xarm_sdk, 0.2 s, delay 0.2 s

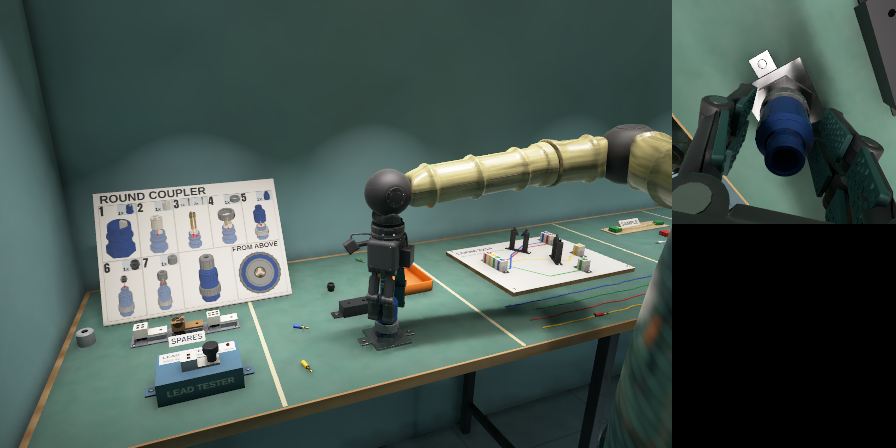R 656 -222 74, -1 -1 -100, 41 -91 0, 57. Camera 127 358 496, 72 -62 -31, -65 -76 -2
arm.set_servo_cartesian([656.1, -221.7, 74.1, 179.8, 0.4, 24.2])
arm.set_gripper_position(434)

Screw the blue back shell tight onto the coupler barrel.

arm.set_servo_cartesian([657.0, -221.9, 75.2, 180.0, 0.4, 71.7])
